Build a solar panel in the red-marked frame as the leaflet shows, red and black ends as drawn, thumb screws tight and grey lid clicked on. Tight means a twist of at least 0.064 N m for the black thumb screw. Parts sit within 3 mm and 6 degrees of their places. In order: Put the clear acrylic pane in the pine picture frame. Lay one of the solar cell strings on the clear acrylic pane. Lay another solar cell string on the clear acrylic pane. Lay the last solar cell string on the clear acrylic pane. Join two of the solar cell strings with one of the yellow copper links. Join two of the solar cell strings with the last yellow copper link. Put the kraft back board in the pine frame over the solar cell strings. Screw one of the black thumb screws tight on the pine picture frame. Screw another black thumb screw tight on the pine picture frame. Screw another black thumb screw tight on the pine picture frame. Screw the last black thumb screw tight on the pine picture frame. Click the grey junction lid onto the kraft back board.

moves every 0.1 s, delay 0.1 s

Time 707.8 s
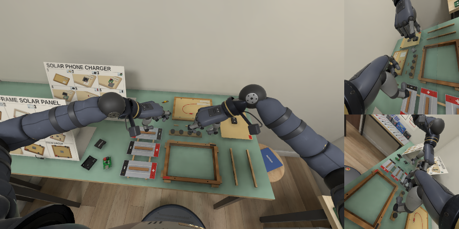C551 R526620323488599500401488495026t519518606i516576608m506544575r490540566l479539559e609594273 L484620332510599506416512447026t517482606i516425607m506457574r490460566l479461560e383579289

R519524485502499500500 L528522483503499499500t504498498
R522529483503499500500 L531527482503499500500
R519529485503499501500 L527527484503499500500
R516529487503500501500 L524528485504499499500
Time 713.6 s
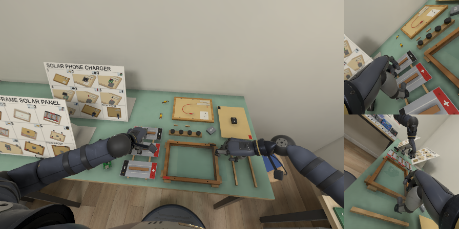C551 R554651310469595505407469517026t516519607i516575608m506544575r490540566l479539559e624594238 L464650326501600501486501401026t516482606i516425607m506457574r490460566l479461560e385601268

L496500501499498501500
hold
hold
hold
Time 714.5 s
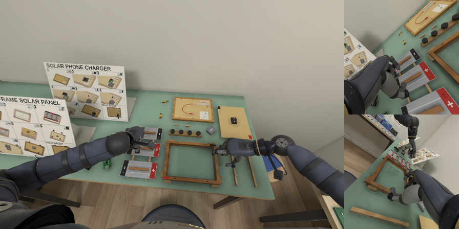C551 R554651310469595505406469517026t555542609i517608616m505557612r488542589l479538569e624594238 L462650327500600499490499400026t516482606i516425607m506457574r490460566l479461560e385601268

Rt495552469i508521488m500572484r494589499l478577511
Rt485531481i506509492l488556489
Rt490511493i503503496m500505495l498517491
Rt495498506i502494506m500475515r500493505l501503497
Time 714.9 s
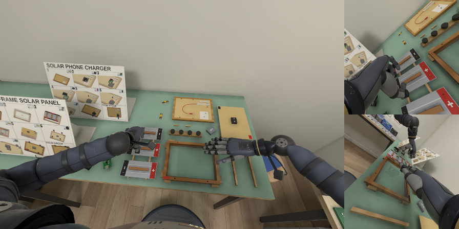C551 R554651310469595505406469517028t560602574i526642600m504647608r483638604l459615593e624594238 L462650327500600500490500400026t516482606i516425607m506457574r490460566l479461560e385601268

Rt493489514i502482515m501421512r503446518l503478511
Rt485483517i503482514m501399472r506406491l512438503
Rt478481513i501479512m501428444r506417450l517426471
Rt482489506i500488505m500474452r504459444l512452452
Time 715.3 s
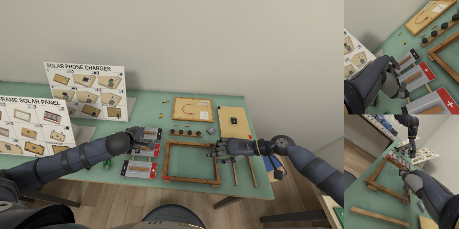C551 R554651310469595505406469517000t547588591i529620618m505549602r488557609l469566602e624594238 L462650327500600499490499400026t516482606i516425607m506457574r490460566l479461560e385601268

Rt489496501i500494502m500497480r501493469l507488462
Rt497497501i500496501m500500493l503500488
Rt499498499i501502498m500501495r500501494l501501496
R500504500t500499499i501504497
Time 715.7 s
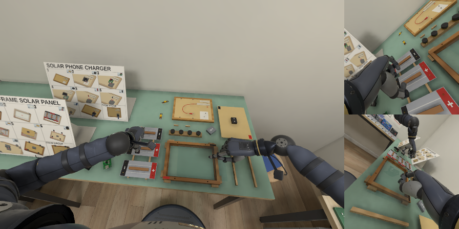C551 R554651310469595505406469517000t533580595i528604625m505539567r490536563l478537557e624594238 L462650327500600499490499400026t516482606i516425607m506457574r490460566l479461560e385601268

R500512500t500499499r500500498l500500498
R499520500r500500499l500500499
R500526501i500504497e493510503
R500526501i500504497
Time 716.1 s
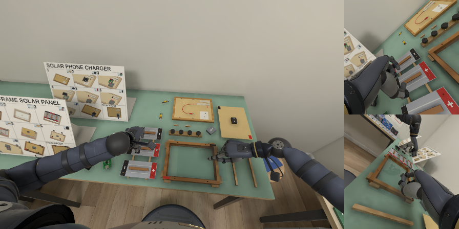C551 R553657310469595505407469517000t533578594i528606624m505540564r490537559l478538555e622597238 L462650327500600500490500400026t516482606i516425607m506457574r490460566l479461560e385601268

R500521501i500504497
R499515499i501504497
R500509500i501504497
R500506500i501503497
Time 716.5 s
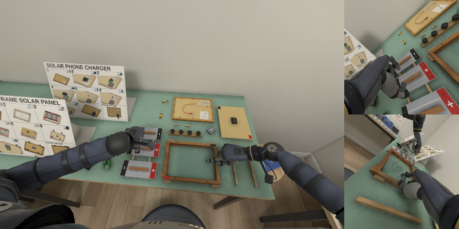C551 R553665311469595505407468517000t533578594i528608623m505540564r490537559l478538554e619600239 L462650327500600500490500400026t516482606i516425607m506457574r490460566l479461560e385601269

hold
Ri500500498
Ri500499499
Rt500499501
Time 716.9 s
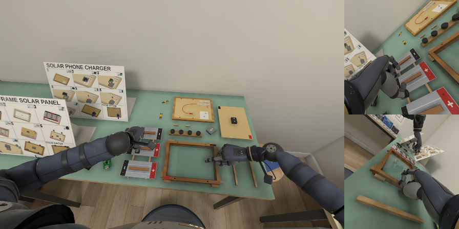C551 R553666311469595505407468517000t533579593i529612619m505540564r490537559l478538554e618601239 L462650327500600500490500400026t516482606i516425607m506457574r490460566l479461560e385601269

R500502499t500499502i500500499
R499503500i500501499
R495503500t500498502i500501500
R490503501t500498503i501501500
R486503501t500497503
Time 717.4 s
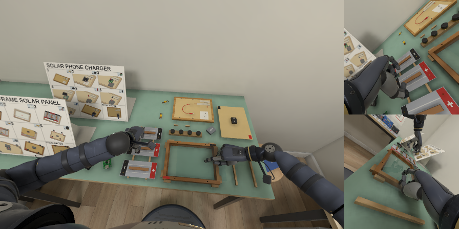C551 R551667311469595505407468517000t533580593i529613619m505540564r490537559l478538554e617602240 L462650327500600500490500400026t516482606i516425607m506457574r490460566l479461560e385601269

R483503501i500499501
R482503501t500497504i499496503
R484503501t500497504
R485503501t500497504i500498501
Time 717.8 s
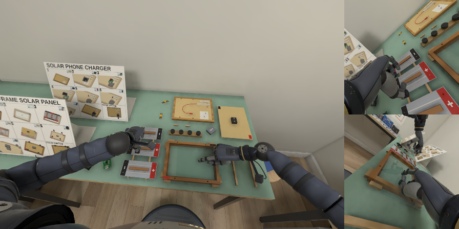C551 R545667311469595505407469517000t533579594i529612620m505540564r490537559l478538554e616604241 L462650327500600500490500400026t516482606i516425607m506457574r490460566l479461560e385601269

R487503501t500497503i500497501
R488503501
R490503501
R493503500i499498501
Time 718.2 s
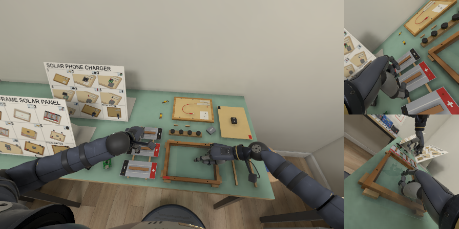C551 R540667312469595505407468517000t533578595i529610621m505540564r490537559l478538554e614606242 L462650327500600500490500400026t516482606i516425607m506457574r490460566l479461560e385601269

Rt499498501
R499503500
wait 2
Rt500499502
R500501500500500496500
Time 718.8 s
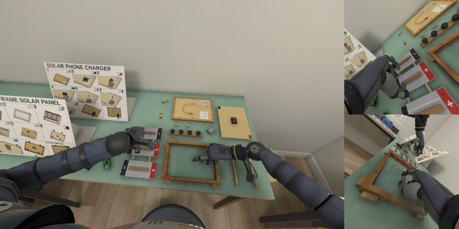C551 R539667312468595505407468517000t532577595i528610621m505540564r490537559l478538554e613606243 L462650327500600500490500400026t516482606i516425607m506457574r490460566l479461560e385601269

R501498500499500491500
R499498500498500490500t500499500i500498501
R496500500t500501499
R493502500t500501498
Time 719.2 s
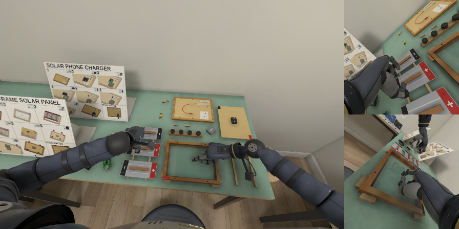C551 R538666312477597504404477517000t532577596i529611621m505540564r490537559l478538554e614605245 L462650327500600500490500400026t516482606i516425607m506457574r490460566l479461560e385601269

R489502501i500496502
R487502501
R486503501
R486503501i500498501
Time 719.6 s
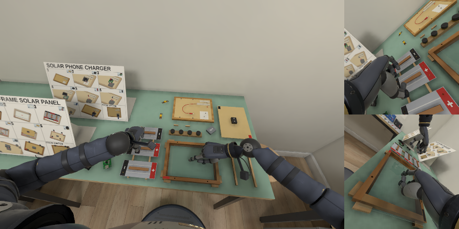C551 R533666313477597504404477517000t532578594i529610622m505540564r490537559l478538554e612606247 L462650327500600500490500400026t516482606i516425607m506457574r490460566l479461560e385601269

R487503501i500497501
R490503501
R491503500
R493503500
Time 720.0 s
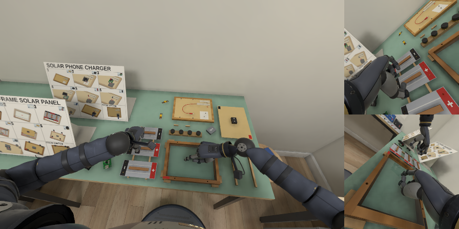C551 R529666313477597504404477517000t532578594i529609622m505540564r490537559l478538554e610608248 L462650327500600500490500400026t516482606i516425607m506457574r490460566l479461560e385601269

Ri500500499
hold
hold
R500493500i499500500e504495503 Lt501492500i501505500
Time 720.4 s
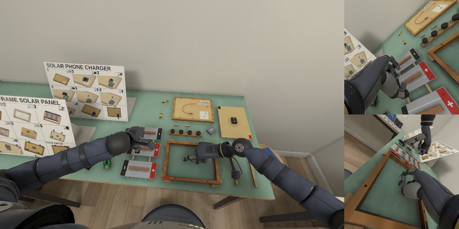C551 R528667313478597504404478517000t532578594i529608621m505540564r490537559l478538554e609609249 L462650327500600500490500400026t516482606i516425607m506457574r490460566l479461560e385601269

R500485500i499501500 Lt501491500
R504478502501502499500i500501500 L500501500t500497500i500505500
R509472505502504499500 L501502499t500501500i500504500
R520466511503509500500 L501504499501500500500i500504500
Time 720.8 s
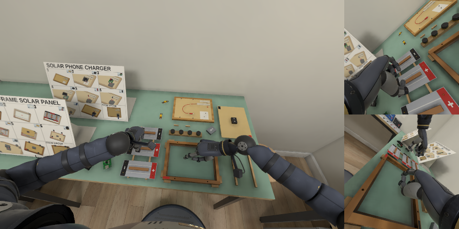C551 R529659313479598505404479519000t532578594i528609621m505540564r490537559l478538554e612606249 L462650327500600499490499400016t517475606i517430607m506457574r490460566l479461560e385601268

R529464516504513499500 L500505500t500498500
R534464518506516499500 L500505500t500496500
R535464519506516499500 L500505499t500498500i500502500r500500499
R535465519506516499500 L500505499t500494498i501507498m500500498r500500497l500500498
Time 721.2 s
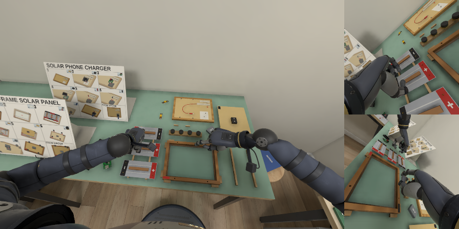C551 R542644321482597516410478536000t532578594i529609621m505540564r490537559l478538554e620597246 L462652327500600500490500400013t517474606i517434607m506457574r490460566l479461560e385602268

R535465520506516499500 L500504500t500499500i500501500m500499500r500500499l500500499
R535465520506516498500 L500504500i500498501m500500501r500500501l500500501
R533465519506515498500 L501505500l500500501
R527472516505513499500 L500504500
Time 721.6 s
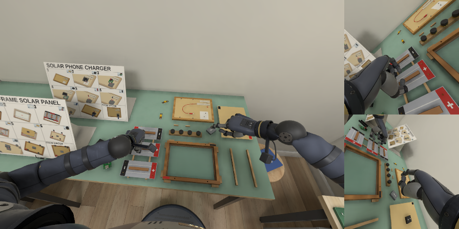C551 R557628330490595528420475555000t532578594i529609621m505540564r490537559l478538554e627587241 L462654327500600500490500400011t517472606i518435608m506456574r490460566l479461559e386602267

R520480511503509499500 L500503500
R513487507502506499500
R508491505502504500500 L500501500
R504496503501502500500
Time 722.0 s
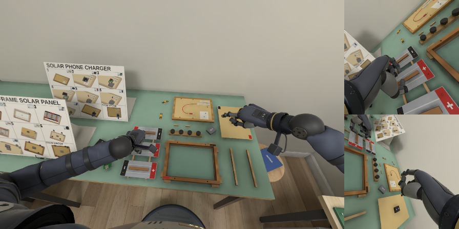C551 R565620335495594533427473563000t532578594i529609621m505540564r490537559l478538554e630582239 L462656327500600500490500400012t517472606i518434608m506457574r490460566l479461559e386603267

hold
R500500500
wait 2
L500509499
L500518499
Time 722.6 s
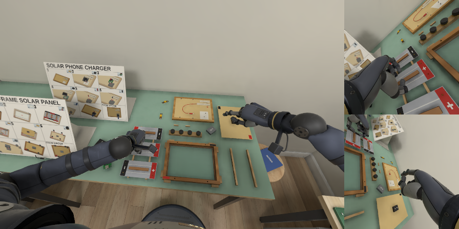C551 R566619335495594534428473564000t532578594i529609621m505540564r490537559l478538554e631581239 L462656327500600500490500400012t517472606i518434608m506457574r490460566l479461559e386603267

L500520499
L500518499500499500500
L500514499
L500508499
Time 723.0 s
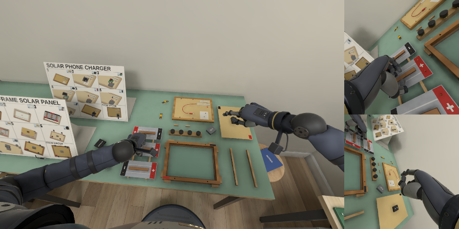C551 R566619335495594534428473564000t532578594i529609621m505540564r490537559l478538554e631581239 L462664326500600500491500400012t517472606i518434608m506457574r490460566l479461559e387605265

L500504500
hold
hold
Lt501496500i500504500
Lt501495500
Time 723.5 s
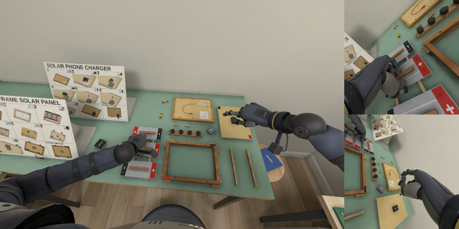C551 R566619335495594534428473564000t532578594i529609621m505540564r490537559l478538554e631581239 L462666326500600501491501400012t517472606i518434607m506457574r490460566l479461559e388606265

Li500504500
Li500504501
Lt500498500i500504501
Lt500498500i501504500
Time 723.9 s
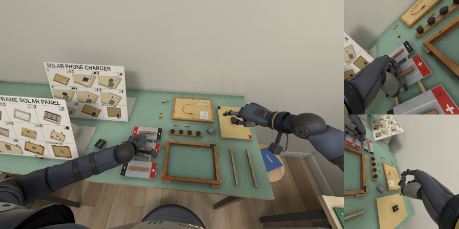C551 R566619335495594534428473564000t532578594i529609621m505540564r490537559l478538554e630581239 L462666326500600501491501400005t518468606i518439607m506457574r490460566l479461559e388606265

Lt500497500i501504500
Lt500501500i500501500
Lt500499499i500502499m500500499r500500498l500500499
Lt500497498i500503498m500500497r500500497l501500497
Lr500500497
Lt501496498i501504499m500500497r500500497l501499497
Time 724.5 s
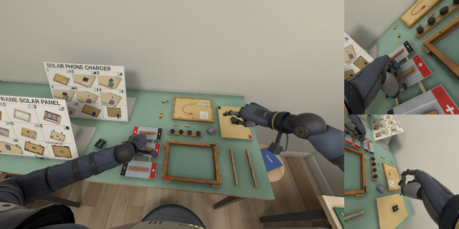C551 R566619335495594534428473564000t532578594i529609621m505540564r490537559l478538554e630581239 L462666326500600501491501400001t518466606i519442607m506457573r490460564l479461558e388606264

Lm500500497r500500497
Lm500500497r500500497l500500498
Lm500500497r500500497l500500498
hold
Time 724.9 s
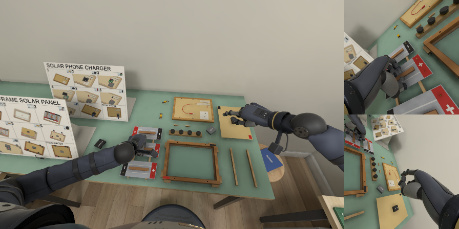C551 R566619335495594534428473564000t532578594i529609621m505540564r490537559l478538554e631581239 L462666326500600501491501400001t518466606i519442607m506457569r490460561l479460555e388606264

Lm500500497r500499497l500499498
L500501499
L500499499m500500497l500499498
L500496499
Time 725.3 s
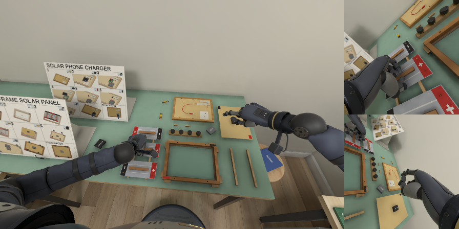C551 R566619335495594534428473564000t532578594i529609621m505540564r490537559l478538554e630581239 L462665326500600500491500400001t518466606i519442607m506457565r490459557l478459552e388606264

L500493500i500505498m500499498r500499499l500499499
L500489501500501500500
L504484499500503500500
L510480498500506500500t500496499m500499500r499498499
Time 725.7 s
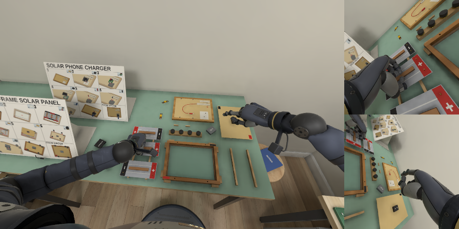C551 R566619335495594534428473564000t532578594i529609621m505540564r490537559l478538554e630581239 L462662326500600500490500401001t518466606i518443608m506456563r490459556l478458551e387605265

L519486496500511500500e503497512
L526494494499515500500
L529498494499517500500
L530500494500518499500
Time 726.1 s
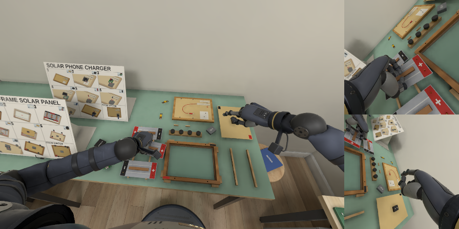C551 R566619335495594534428473564000t532578594i529609621m505540564r490537559l478538554e631581239 L471657324500600500472500404002t518466606i518443608m506455563r490457556l478458551e389604269

L529500493500518499500
L529500493500517500500
L529500493500517500500
L529500493500517499500
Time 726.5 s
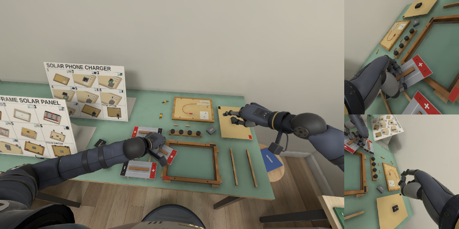C551 R566619335495594534428473564000t532578594i529609621m505540564r490537559l478538554e631581239 L486657321500600500445500416002t518466606i518443608m506455563r490457556l478458551e395607276

L529499494500517499500
L529499494500517499500e514499518
L529500493500517500500e515498519
L529500493500517500500
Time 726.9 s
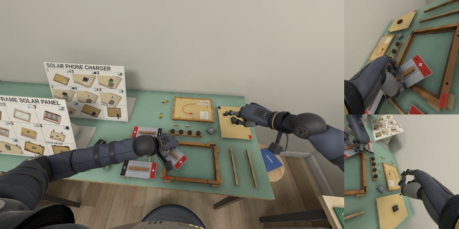C551 R566619335495594534428473564000t532578594i529609621m505540564r490537559l478538554e631581239 L497657319500600500428500431002t518466606i518443608m506455563r490457556l478458551e400607281

L529499493500517499500
L529499493499517499500
L529500493500518500500
L529500494500518500500
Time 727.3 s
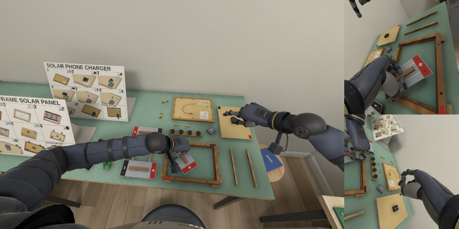C551 R566619335495594534428473564000t532578594i529609621m505540564r490537559l478538554e630581239 L510657316500600499412500452002t518466606i518443608m506455563r490457556l478458551e408606289

L529499494500517499500
L528499494500517499500
L529499493500517500500
L529500493500517500500
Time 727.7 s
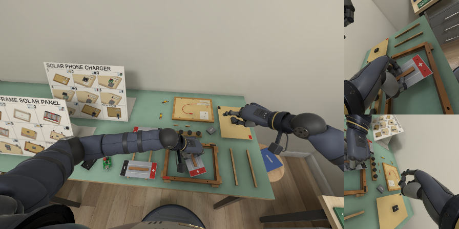C551 R566619335495594534428473564000t532578594i529609621m505540564r490537559l478538554e630581239 L522657313500600500403500477002t518466606i518443608m506455563r490457556l478458551e418605296

L529500493499517499500
L528500494499516499500
L522502495500513500500
L515506496500509500500
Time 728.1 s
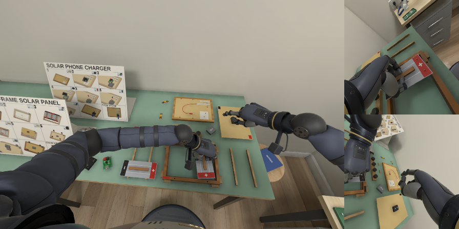C551 R566619335495594534428473564000t532578594i529609621m505540564r490537559l478538554e630581239 L535657310501600499400501502002t518466606i518443608m506455563r490457556l478458551e430602303

L507509498500505500500
L502509499
hold
hold
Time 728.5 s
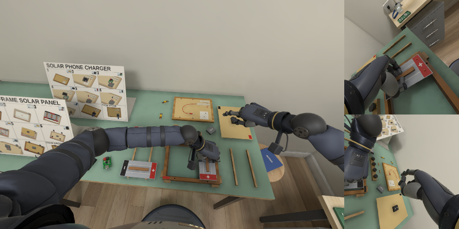C551 R566619335495594534428473564000t532578594i529609621m505540564r490537559l478538554e630581239 L538661309500600499400500508002t518466606i518443608m506455563r490457556l478458551e436602303

L500500500
hold
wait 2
L500502502498501500500
L500504504496502500500
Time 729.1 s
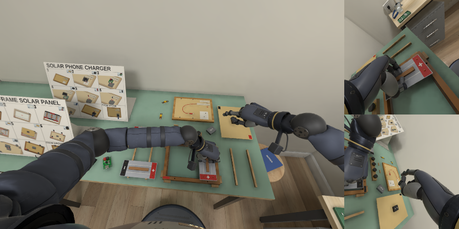C551 R566619335495594534428473564000t532578594i529609621m505540564r490537559l478538554e630581239 L538661309500600499400500508002t518466606i518443608m506455563r490457556l478458551e436603303

L500504503497502499500e503497503
L500504501
L499503501
L500502502
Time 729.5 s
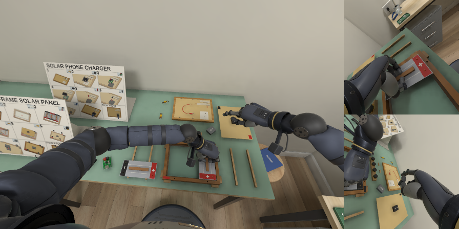C551 R566619335495594534428473564000t532578594i529609621m505540564r490537559l478538554e630581239 L538663310501600495401502510002t518466606i518443608m506455563r490457556l478458551e437602304

L500500503
L500500503
L500502502501500499500
L500503500502500498500
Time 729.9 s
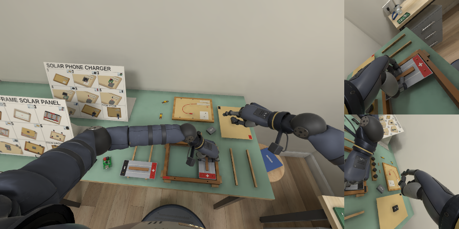C551 R566619335495594534428473564000t532578594i529609621m505540564r490537559l478538554e630581239 L538663311501600495401502510002t518466606i518443608m506455563r490457556l478458551e437602304

L499503499503500498500
L499502499503500498500
L501502498502500498500
L503501498501500498500
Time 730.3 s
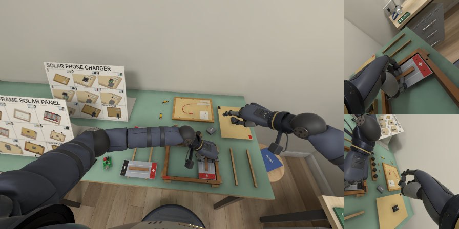C551 R566619335495594534428473564000t532578594i529609621m505540564r490537559l478538554e630581239 L538664311504600499401504510002t518466606i518443608m506455563r490457556l478458551e436603303

hold
L502501500500500499500
L501502500500500497500
L499502500499500496500
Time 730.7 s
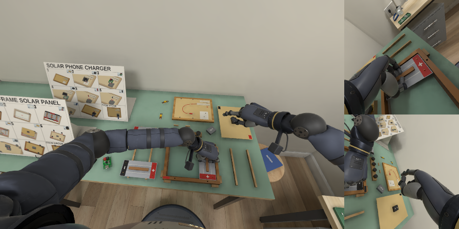C551 R566619335495594534428473564000t532578594i529609621m505540564r490537559l478538554e630581239 L539665311506600500401506510002t518466606i518443608m506455563r490457556l478458551e436604302

L498501499499500496500
hold
L500501500500500499500
hold
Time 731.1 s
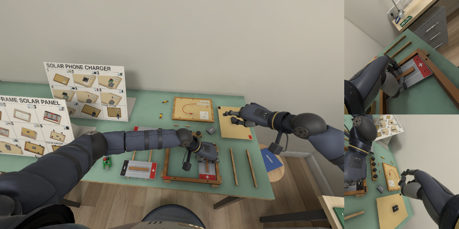C551 R566619335495594534428473564000t532578594i529609621m505540564r490537559l478538554e631581239 L539666311511599499401511510002t518466606i518443608m506455563r490457556l478458551e434605301

L500500500
hold
Lt500497499i501504498
Lt500499499i500501499
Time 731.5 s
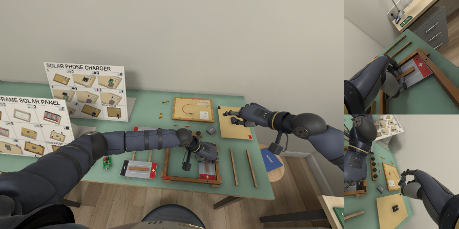C551 R566619335495594534428473564000t532578594i529609621m505540564r490537559l478538554e630581239 L539666311511599499401511510002t518466606i518443608m506455563r490457556l478458551e434605301

Lt500501500i500499500
Lt500502500i500498500
Lt500504501i500497500
Lt500503500
Lt500501500i499497500m500501502r500501502l500501501
